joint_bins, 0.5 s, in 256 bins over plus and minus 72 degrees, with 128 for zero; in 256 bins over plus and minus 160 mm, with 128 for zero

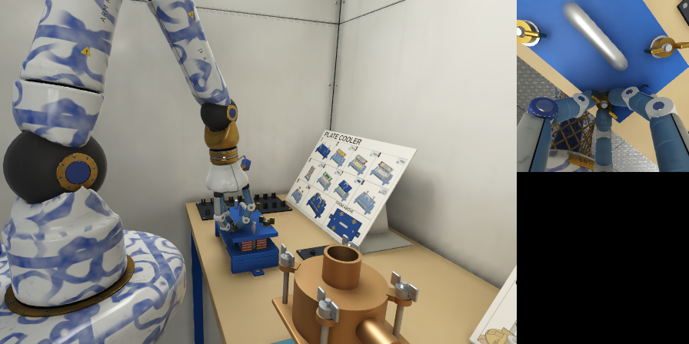R joints -20 11 -4 140 -3 23 109, 369 79 948, 12 0 -99, -1 -100 0, 13, tips 0 -15 146, 15 7 146, -9 7 144. Torso joints 575. Base. Camera 53 -463 1232, 56 79 -25, 82 -58 2

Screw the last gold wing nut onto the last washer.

128 128 128 128 128 129 169 0 128 127 128 129 128 128 127 128 129 128 128 128 128
